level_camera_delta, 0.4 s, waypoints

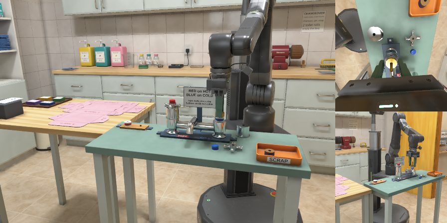R 174 256 889, 0 100 0, -29 0 -96, 40. Camera 1175, -1 27 96, 100 3 0

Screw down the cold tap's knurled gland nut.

R500500499500495500477
